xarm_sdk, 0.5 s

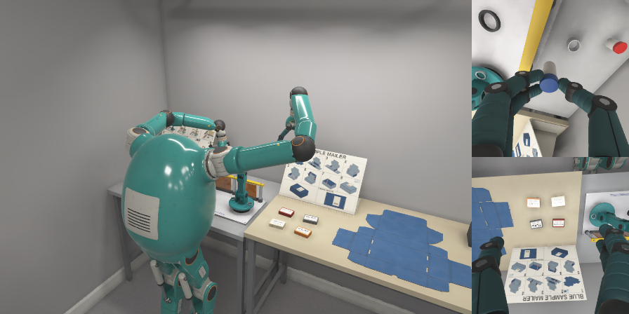R 306 -426 447, -1 1 -100, 0 100 1, 126, tips 0 -75 146, 12 74 147, -12 74 147. L 538 62 169, 6 -16 -99, 94 35 0, 18, tips 0 18 145, 12 -17 146, -12 -18 147. Base. Camera -992 -867 985, 80 45 -40, 49 -87 1
right.set_servo_cartesian([306.3, -425.9, 446.8, 179.5, -0.5, -179.9])
right.set_gripper_position(850)
right.move_thumb(0.0, -74.9, 145.6)
right.move_index(11.5, 73.7, 146.7)
right.move_middle(-11.5, 73.7, 146.7)
left.set_servo_cartesian([537.9, 62.2, 168.9, 179.8, 9.7, 110.6])
left.set_gripper_position(124)
left.move_thumb(0.0, 18.2, 145.1)
left.move_index(11.5, -16.9, 146.1)
left.move_middle(-11.5, -17.9, 146.7)
base.move(0.0, 0.0, 0.0)

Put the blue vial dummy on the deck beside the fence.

right.set_servo_cartesian([306.3, -425.5, 446.8, 179.5, -0.5, -179.9])
right.move_index(11.5, 73.6, 146.8)
right.move_middle(-11.5, 73.6, 146.8)
left.set_servo_cartesian([454.2, 120.8, 165.5, 180.8, 9.3, 116.0])
left.set_gripper_position(21)
left.move_thumb(0.0, 7.4, 141.1)
left.move_index(11.5, -8.9, 144.2)
left.move_middle(-11.5, -8.9, 143.5)
